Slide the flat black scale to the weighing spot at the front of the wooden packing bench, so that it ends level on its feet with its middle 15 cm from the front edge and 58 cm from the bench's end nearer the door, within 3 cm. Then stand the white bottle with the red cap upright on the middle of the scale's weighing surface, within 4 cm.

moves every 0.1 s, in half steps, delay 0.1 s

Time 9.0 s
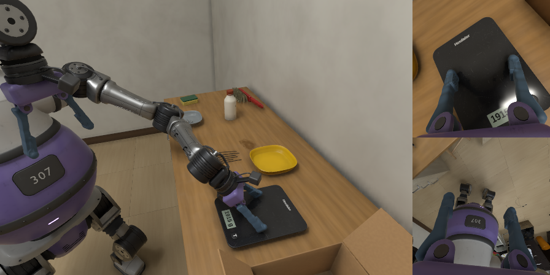C533 R422559345500600500446500416100e374520283 L528631352566575493489500401100e458594429

L438526487
L436526485
L437526485
L444526487
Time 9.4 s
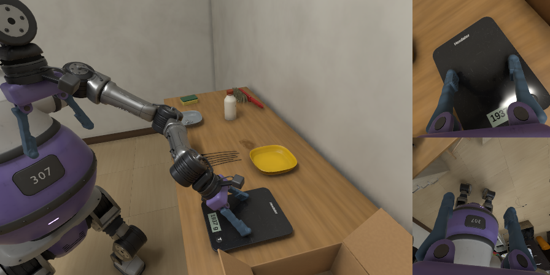C533 R422559345500600500446500416100e374520283 L517631350566575493490500401100e457597430

L455526489
L470526492
hold
hold
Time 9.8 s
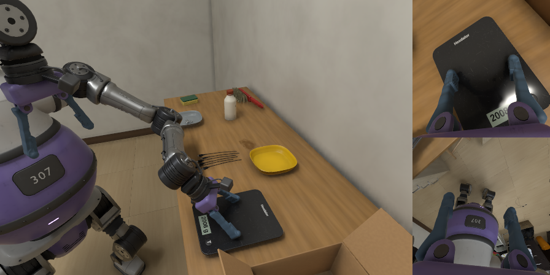C533 R422559345500600500446500416100e374520283 L512631349566575493490500401100e456598430

hold
L486502501501500506500e505494503
L485476505501498506500
L494438518501496504500
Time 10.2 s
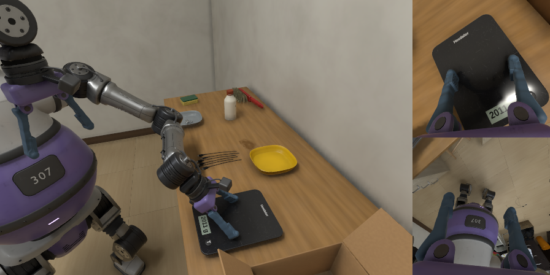C533 R422559344500600500446500416100e374520283 L510631349564576494490500401100e456598430

L496412529498496502500
L492418551498494502500
L492434569500492502500
L490458588501490504500e506482568
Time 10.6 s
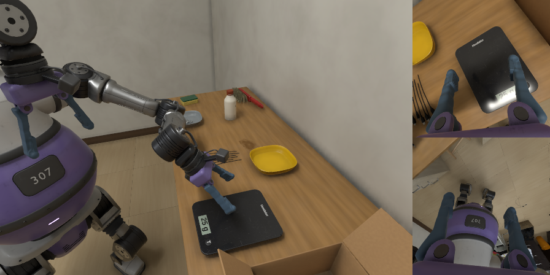C533 R422559344500600500446500416100e374520283 L509614358564577495494499400100e459593435

L486478599501488504500
L487490603501488504500
L485498603501488504500
L485500605500488502500
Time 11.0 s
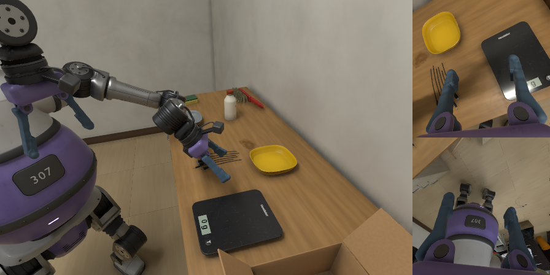C533 R422559344500600500446500416100e374520283 L506608379562579500502499400100e459591451

L485500605500490502500
L485500605499488504500
L485500605499488504500e467466595
L485500603501488504500e465452593
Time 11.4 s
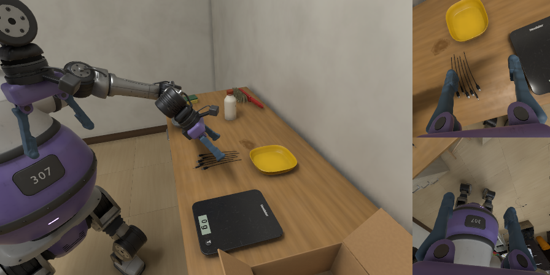C533 R422559344500600500446500416100e374520283 L503608402560580505510498401100e454588472

L485498603501490504500
L487498603501490504500
L487498603501488504500
L485498603501488504500
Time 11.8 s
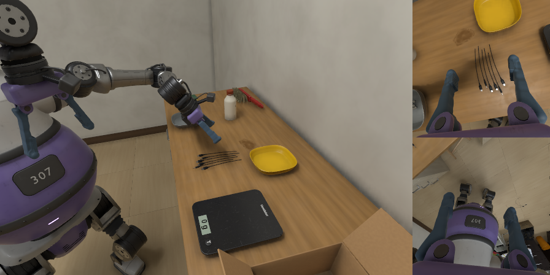C533 R422559344500600500446500416100e374520283 L500608425557581510518499402100e444575493

L485498603498490502500
L485496601498490502500
L485496603501488504500e430374527
L485496603501488504500e430396515
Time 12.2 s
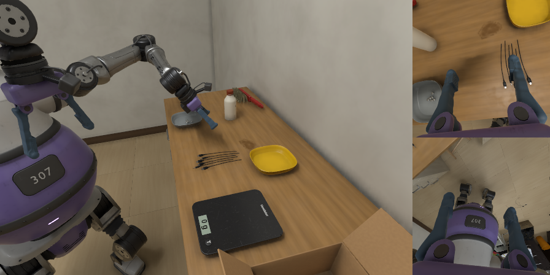C533 R422559344500600500446500416100e374520283 L496607448555582514526499403100e429546508

L485498605499488504500
L487498605499490504500
L493498604501490504500
L502502598501490504500
